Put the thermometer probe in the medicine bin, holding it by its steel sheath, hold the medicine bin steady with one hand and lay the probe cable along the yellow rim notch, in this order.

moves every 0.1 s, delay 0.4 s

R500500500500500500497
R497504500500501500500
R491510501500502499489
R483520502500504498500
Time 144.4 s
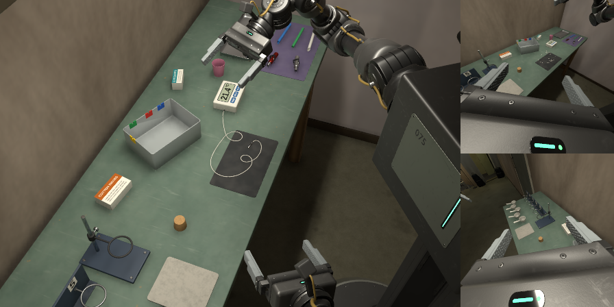C551 R496689469437536431426496567110e578707538 L523703358469534589595515527110e577710255

R474530503500506498490
R467538504500509497500 L500500500
R462543505500511496491
R461545506500514495500
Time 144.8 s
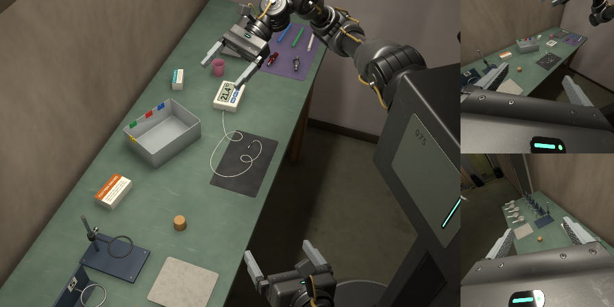C551 R493692469436536433427497568099e578708538 L523703358469534589595516527110e577710255

R461546506500517494493
R464543506500519493500
R468538506500519493495
R471534506500519493500
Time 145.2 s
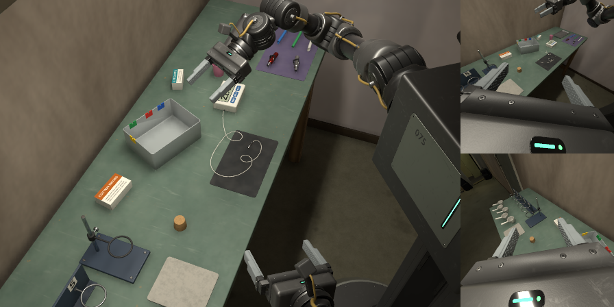C551 R478710471429540442437501578080e575711536 L523703358469534589595516527110e577710255

R474531506500520493494
R476529506500520493500
R478527506500519493496
R479526506500519493500
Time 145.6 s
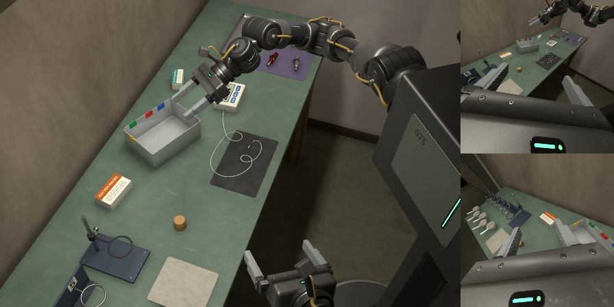C551 R464725473421547461459506591068e568712534 L523703358469534589595516527110e577710255

R481524506500519493496
R482523505500519493500
R483522504500519493496
R484521504500519493500
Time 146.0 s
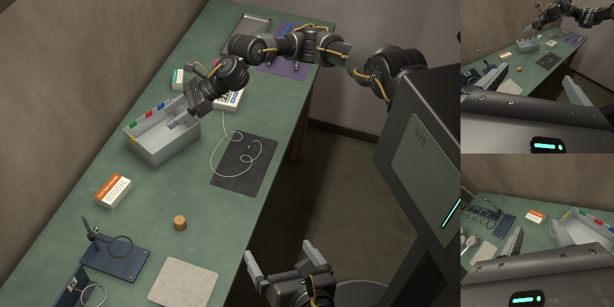C551 R455737476419555483485509598058e558715528 L523703358469534589595516527110e577710255

R486520504500519493496
R487520505500519493500
R487519505500519493496
R487518504500519492500
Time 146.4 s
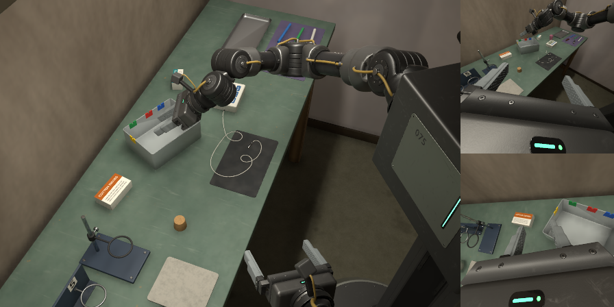C551 R449745478422562501509510599050e550720521 L523703358469534589595516527110e577710255

R488518504500519492497
R488518503500519493500e476509459
R488519503500519493497e480509460
R490518503500518493500e482505466
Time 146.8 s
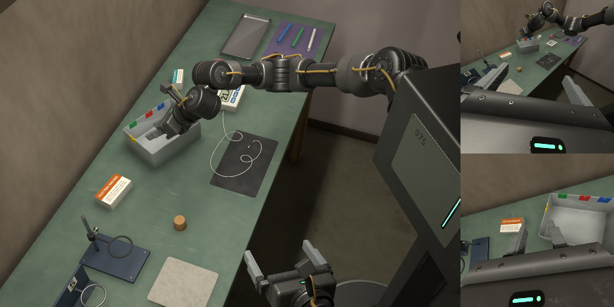C551 R443753480432570522538508592042e535725505 L523703358469534589595516527110e577710255

R492516503500516494500
R494512503500512495500
R495508502500509497500
R497504501
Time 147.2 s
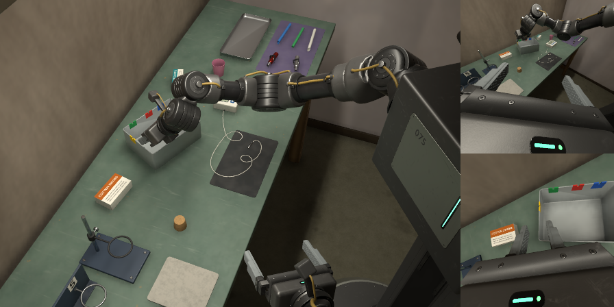C551 R438760481445576535558504581036e528728493 L523703358469534589595516527110e577710255

hold
R501500501500500500500
hold
hold
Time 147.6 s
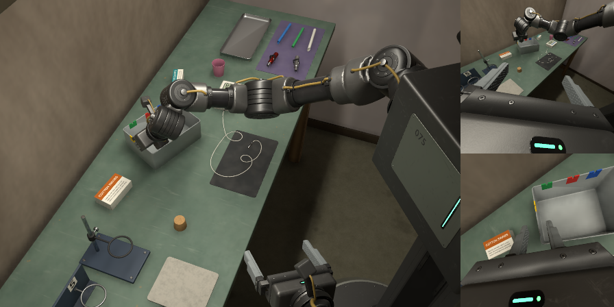C551 R436764482456579543570500571036e523726485 L523703358469534589595515527110e577710255

R498508501500500500495
R497516503
R496524506500500500495
R496527507500500500495
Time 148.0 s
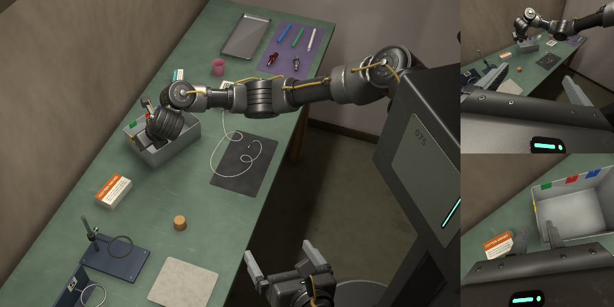C551 R436764482456579543571500571036e523726485 L523703358469534589595516527110e578710255

R496525506500500500495
R497519504500500500496
R498510502
R500503501
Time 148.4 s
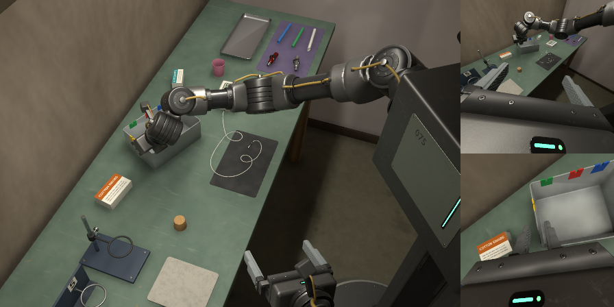C551 R435771483457579544571500571026e523725488 L523703358469534589595515527110e578710255

hold
R501499500500500500495
R500500500
R500500500500500500495
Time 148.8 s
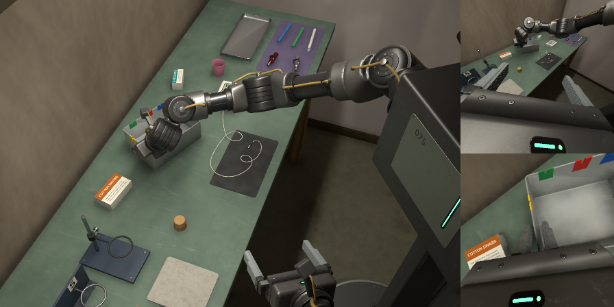C551 R433778485457579544571500570022e523724489 L523703358469534589595515527110e578710255

hold
R500499500500500501497
hold
R500500500500500500497
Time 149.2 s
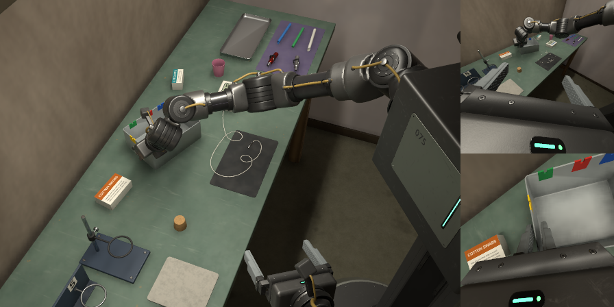C551 R434778485457579544571500570012e523724489 L523703358469534589595516527110e578710255

hold
R501501499500499500497
R503500498500497500500
R505500497500495500500
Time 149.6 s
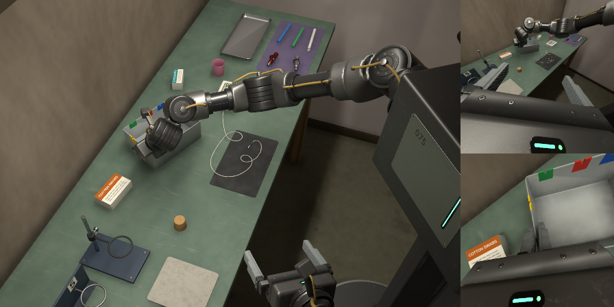C551 R434778485456579544571500570002e523724490 L523703358469534589595516527110e578710255

R510500495500490500505
R514500492500486500500
R517500492500483500500
R518500492500481500500
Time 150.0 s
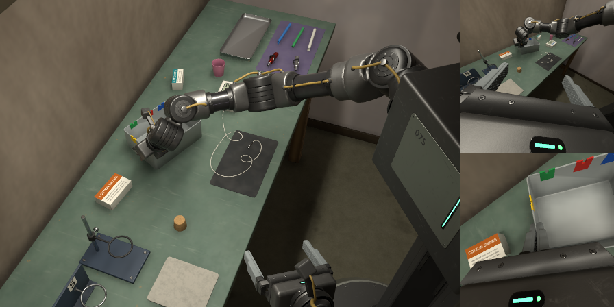C551 R434778485455579543569500572002e524724490 L523703358469534589595515527110e578710255

R520500493500480500500
R521500493500479500500
R521500494500480500500
R521500496500480499500
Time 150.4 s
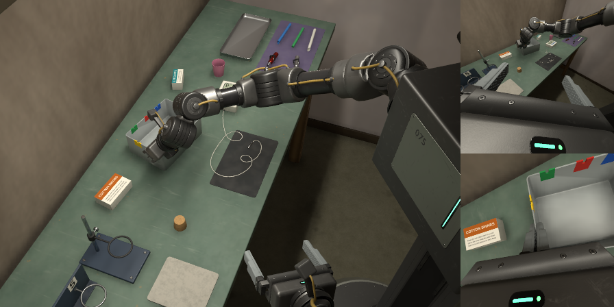C551 R440778482448579533554500584002e529726497 L523703358469534589595515527110e578710255

R521500497500480499500e522490527
R521500498500480500500
R521500499500480500500
R520500501500480500500
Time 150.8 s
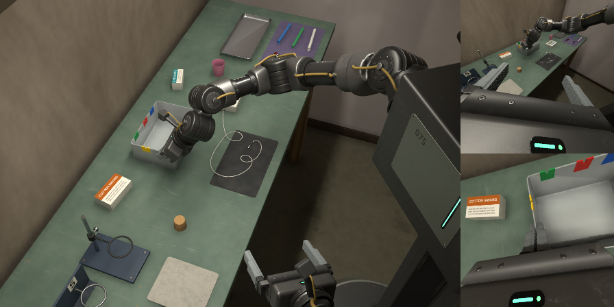C551 R448778479441579518529500596002e537723509 L523703358469534589595515527110e578710255

R520500502500480500500
R520500503500480500500
R520500504500480500500
R519500505500480500500
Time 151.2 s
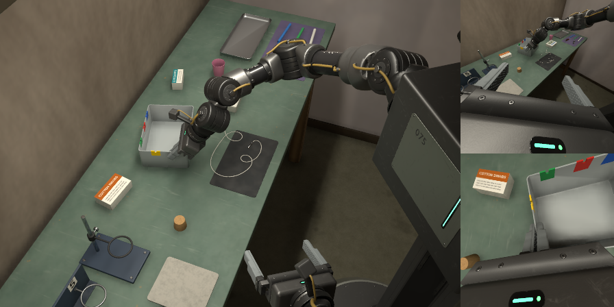C551 R457778478438579498497500600003e548717522 L523703358469534589595515527110e578710255

R518500506500480500500
R517500507500481500500
R517500508500481500500
R516500509500481500500
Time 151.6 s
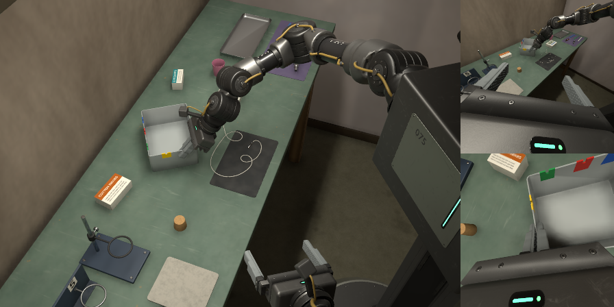C551 R465778479441579481469500595002e555708530 L523703358469534589595515527110e578710255

R515500510500481500500
R514500511500481500500
R512500510500482500500
R510500509500485500500
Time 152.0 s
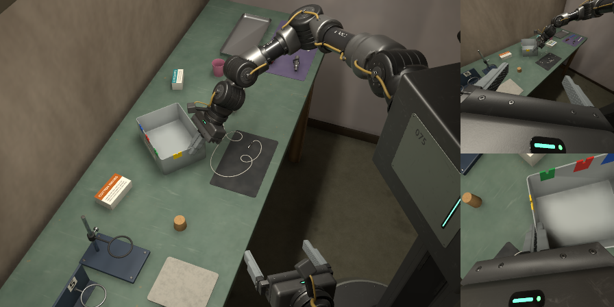C551 R472778482448579466445500583002e558700535 L523703358469534589595515527110e578710255

R506501506500490500500
R503501504500494500526
R502501502
hold
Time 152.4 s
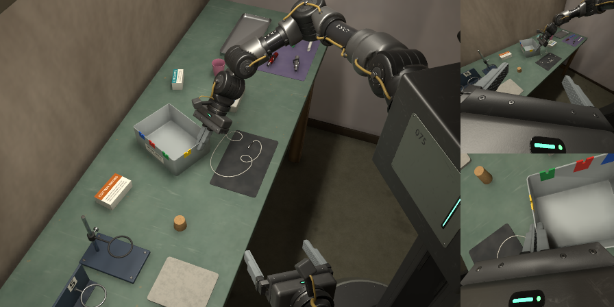C551 R476778486457578455427500569002e559696536 L523703358469534589595516527110e578710255

hold
hold
R500499499
hold
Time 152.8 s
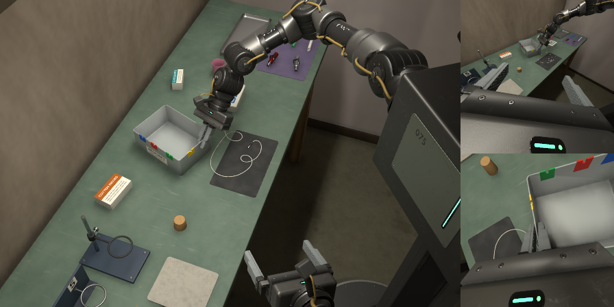C551 R478778487461579452422500563021e559695537 L523703358469534589595515527110e578710255

hold
hold
R501492501
R502484503
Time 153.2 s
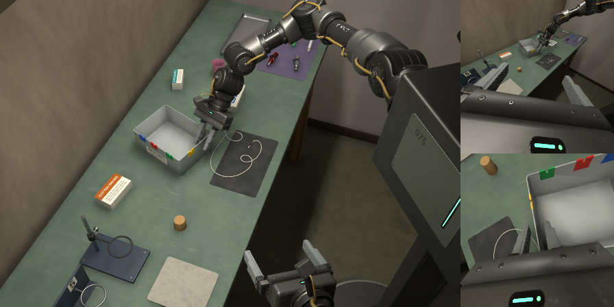C551 R478778487461578452422500563028e559695537 L523703358469534589595516527110e578710255

R503473504
R505468505
R509471506500499500500
R513481507
R518494507500498500500
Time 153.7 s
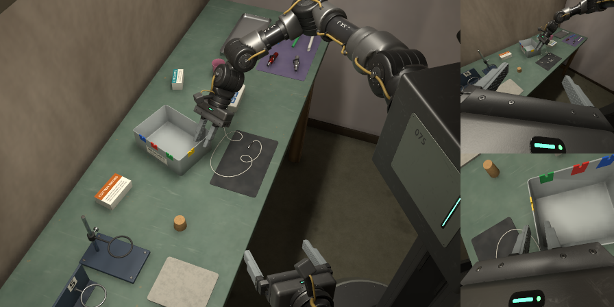C551 R478774488461578452423500563028e559692537 L523703359469534589595515527110e578710255

R524503509500496500500
R534512511500495500500
R543518514500494500500
R549522515500494500500
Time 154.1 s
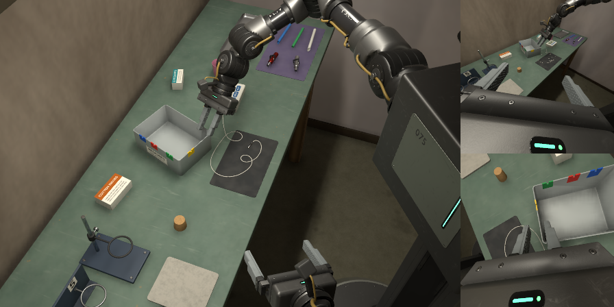C551 R483764491461579452422500562028e562676540 L523703358469534589595515527110e578710255

R550523515500494500500
R547522514500494500500
R541519513500494499500
R530514510500496500500
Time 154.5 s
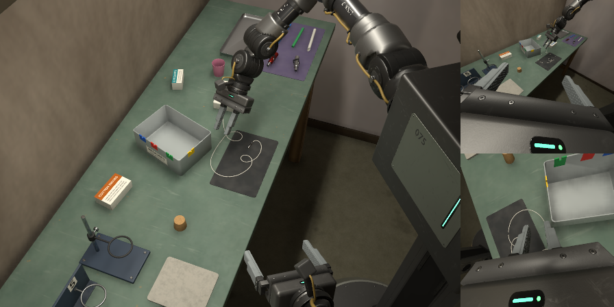C551 R496769495465579450418500557028e563668540 L523703358469534589595515527110e578710255

R520510506500497500500
R510505503
hold
hold
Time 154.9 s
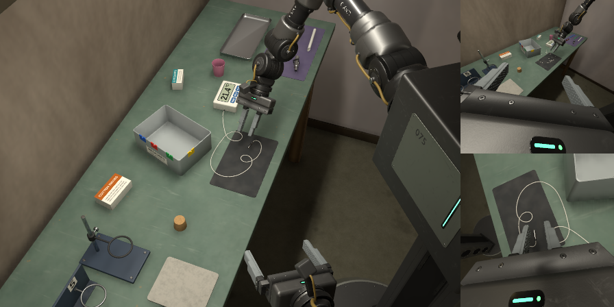C551 R514777500469579447414500550028e563664540 L523703358469534589595515527110e578710255

hold
R499506497500501500495
R498512494500502500500
R498518491500503500494
R497520490500504500500
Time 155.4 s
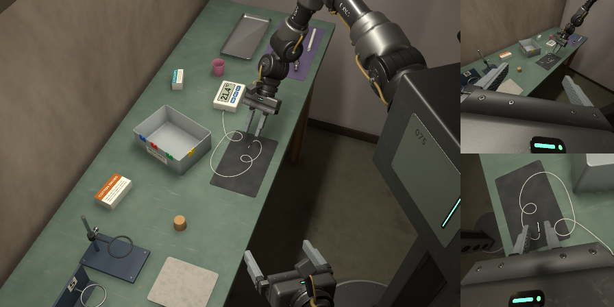C551 R518779502470579446413500549028e564665540 L523703358469534589595515527110e578710255

R498518493500503500494
R499514496500502500500
R500511499
R500509499
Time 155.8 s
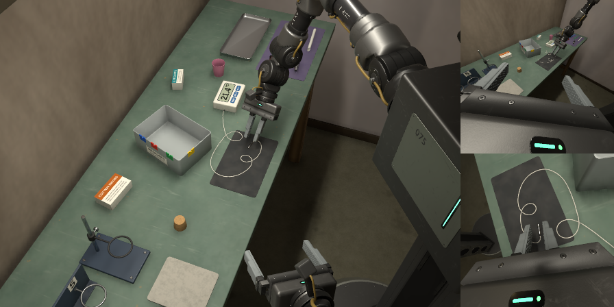C551 R517784499468579447414500551022e564669541 L523703358469534589595515527110e578710255

R500505500
hold
hold
hold
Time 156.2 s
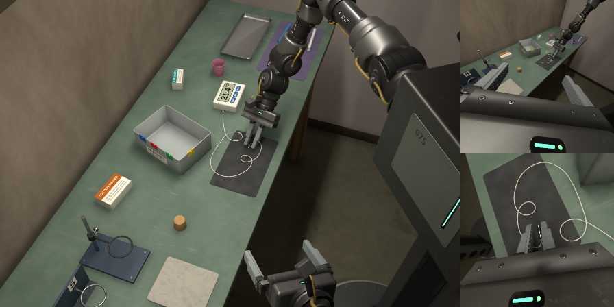C551 R517790498467579448415500553016e565677541 L523703358469534589595516527110e578710255

R500504500500500500494
hold
R500504500500500500494
R499504500501500499496
hold
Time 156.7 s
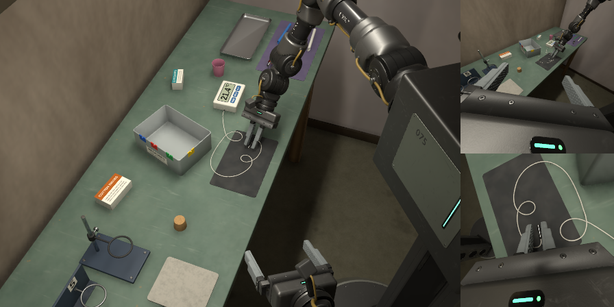C551 R517790498467579448415500553017e565677541 L523703358469534589595516527110e578710255

hold
R499504500500500500500
R499504500500500500497
hold
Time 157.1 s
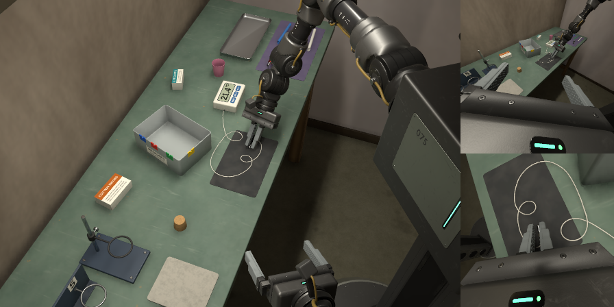C551 R517790498467579448415500553011e565677541 L523703358469534589595516527110e578710255

hold
R499504500500500500504
hold
hold
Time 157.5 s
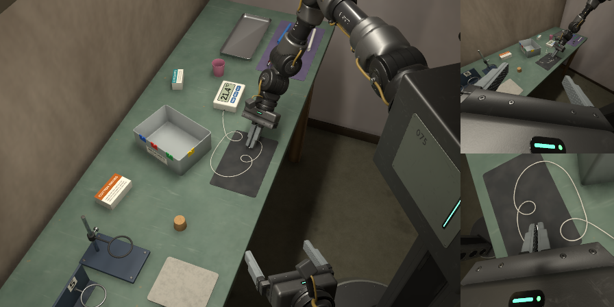C551 R517790498467579448415500553005e565677541 L523703358469534589595516527110e578710255

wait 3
R499494500
R499485499
R499473497
R499468493
R498466486499500501500
R495467478
R493464471498500501500
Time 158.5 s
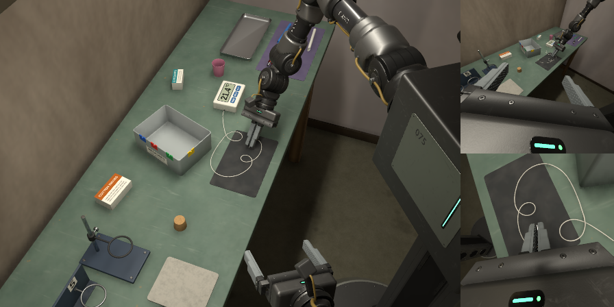C551 R516787498467579448415500553005e564671541 L523703359469534589595515527110e578710255

R491461466 L499501501
R491459462498499501500 L499503506
R491458461498499501500 L498507512501499500495
R491458462498500501500 L495513523502498499500
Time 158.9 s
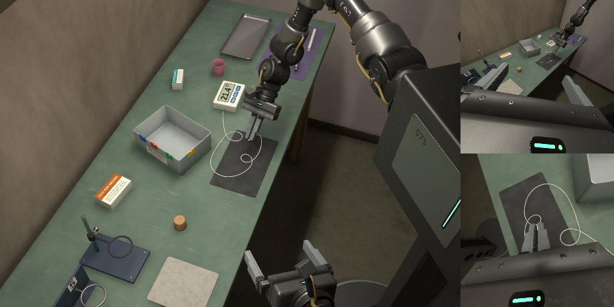C551 R515773491466578447415500553005e563660540 L523703358469534589595516527110e578710255

R491458462498500501500 L493519533503498499491
R491458463498500501500 L491523541503498499500
R491458463498500501500 L490526545503497499495
R491458462498500501500e495486493 L490527547503497499500
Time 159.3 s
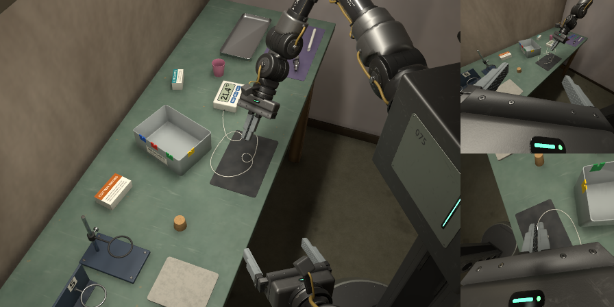C551 R512759478466577446415500553005e563653538 L522704361469534589595515527110e576712257

R491459462498500501500e492486492 L490527546503496499496
R491458461498500501500e488484489 L490527547503496499500
R491458462498500501500e485478485 L490526546504497499496
R491458462498500501500e483470479 L490527546504497499500
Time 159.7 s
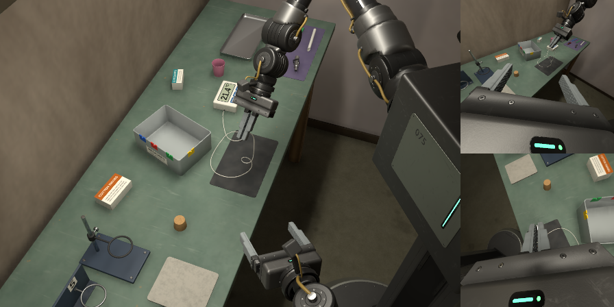C551 R508742463465575444415500553005e563646536 L519713376467530589594513530096e571722269

R491457462498499501500e483464474 L490528547504497499495
R491457461498499501500e485460469 L490527547503496498500
R492457461498500501500e488459466 L490526546503496498496
R492458461498500502500e492460464 L490527546503497499500
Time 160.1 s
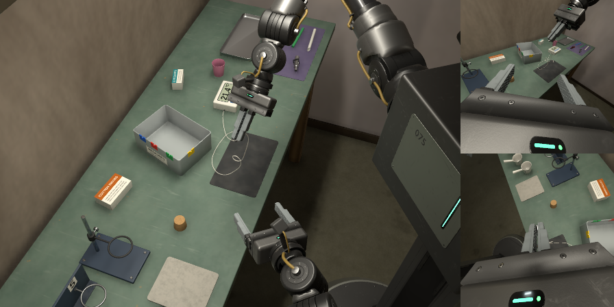C551 R505726448463573443416500554005e559639532 L515724395464527589593510535088e568734286

R492458462498500502500e496462465 L490527546504497499495
R491458462498500501500e498470469 L489527547504496499500
R491458463498500501500e496482479 L490527546503496499497
R492462466498500501500e494493487 L491524542503497499500
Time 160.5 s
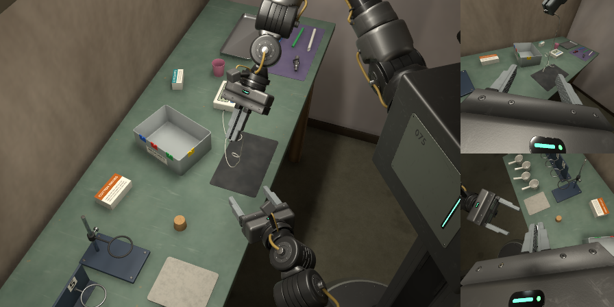C551 R501709433463572441415500553005e553623519 L511735414461524589592506539079e569744304

R493467471498500501500e493496490 L492521536503497499500
R495476479e495497491 L493516526
R496483485499500501500e495498495 L496510516e498497513
R498491492 L498505507501499500500e496496504
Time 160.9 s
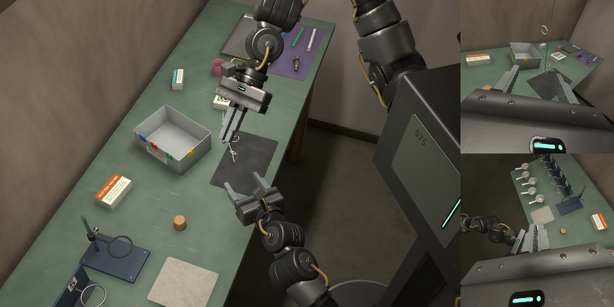C551 R497690416462570440415500553005e550610506 L506746434457520588590502543071e572750326

Le498498500
hold
hold
R501500500
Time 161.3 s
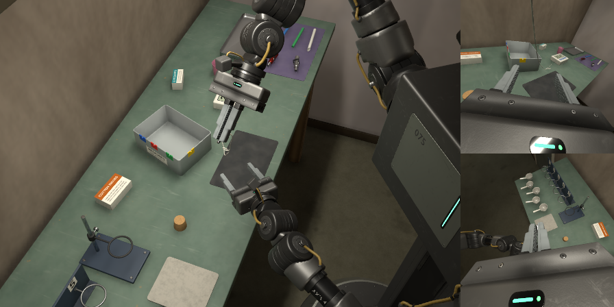C551 R495681408461568438416500553005e548609503 L504752444456518588589500545071e572749333

hold
hold
hold
hold
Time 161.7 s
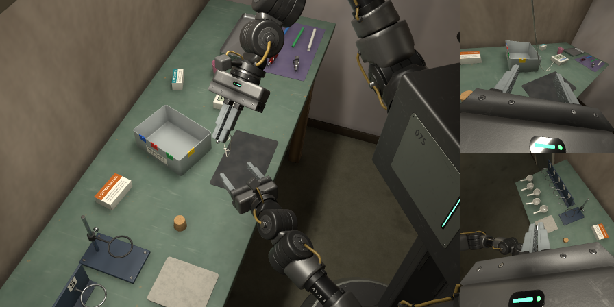C551 R495681408461568438416500554005e548609503 L504752444455517588589500546071e572749333

hold
hold
hold
hold
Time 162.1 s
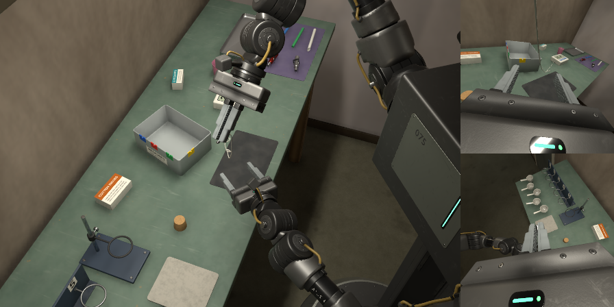C551 R495681408461568438416500554005e548609503 L504752444455517588589500546071e572749333

L497500505500500500497
L493501510e491492508
L490501518e485486513
L488502521500500500497e482483515
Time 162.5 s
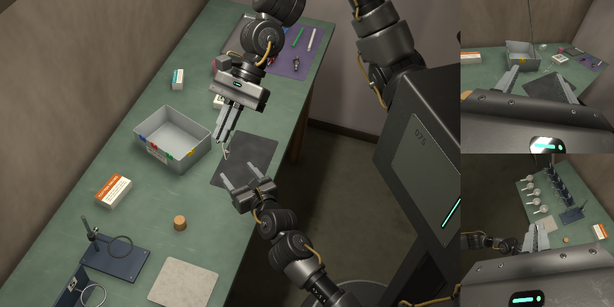C551 R495681408461568438416500553005e548609503 L504752444455517588589500546071e572749333

L491501515e482483508
R500500500 L496501506500500500497e483485497
Le484485490
L500500498500500500497e484485491
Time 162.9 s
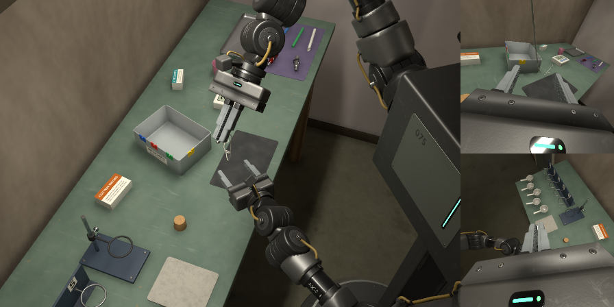C551 R495681408461568438416500554005e548609503 L501753449455517588589500545065e567745337

L496500505e485483501
L491501515500500500497e488484516
L491501517e491486518
L496501510500500500497e492489509
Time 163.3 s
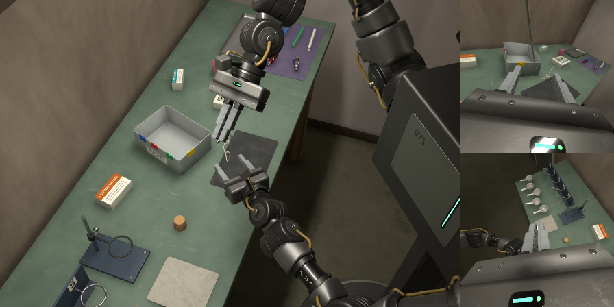C551 R495681408461568438416500553005e548609503 L499753452455517588589500545062e562740336

Le491489500
L499499501500499500497
L496500504
L496500507500500500497
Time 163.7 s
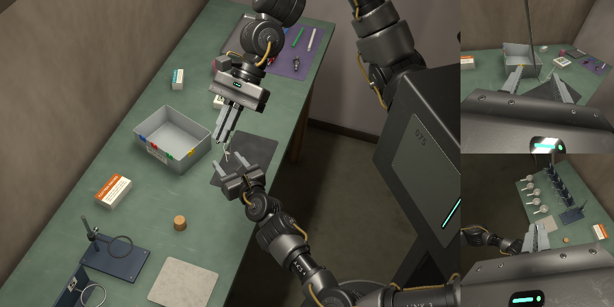C551 R495681408461568438416500554005e548609503 L496754457455517588589500545053e556733340

L498501505
L500500502500500500497
hold
L500499499500500500497
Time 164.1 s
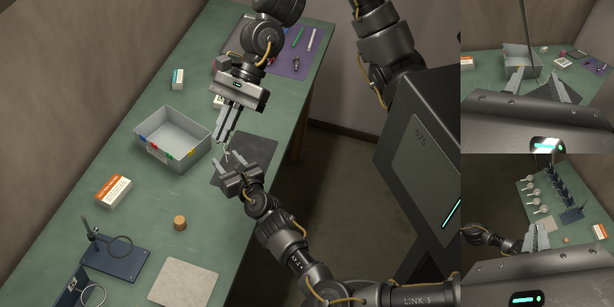C551 R495681408461568438416500553005e548609503 L495754458455517588589499546047e555731342

L500500499
L500500500500500500497
hold
L500500500500500500497
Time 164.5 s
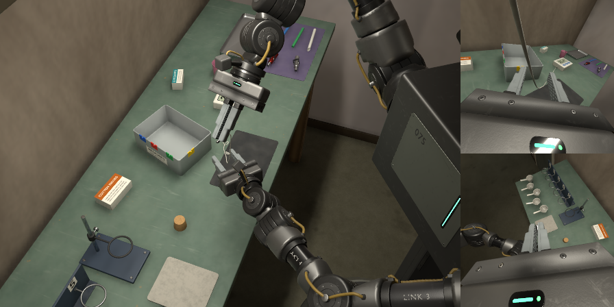C551 R495681408461568438416500553005e548609503 L495754459455517588589499546041e555730343

hold
L500499499500500500497
hold
L500500500500500500497
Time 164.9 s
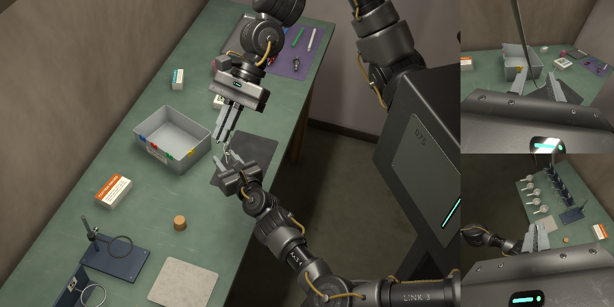C551 R495681408461568438416500554005e548609503 L495754459455517588589500546038e555730343

hold
L501500500500500500497
hold
L500499500500500500497
